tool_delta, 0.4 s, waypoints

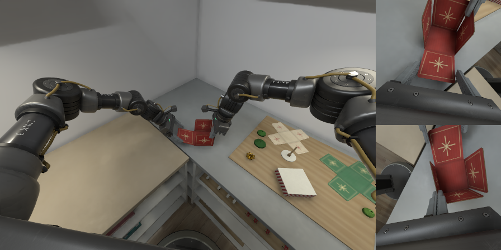R 115 531 434, -26 97 0, 3 1 100, 0. L -37 578 487, 67 75 -2, -3 0 -100, 90. Base. Camera 1420, 0 73 69, 100 0 0

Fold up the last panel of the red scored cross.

R500500501500500500499 L551499495501500500489 B500500500
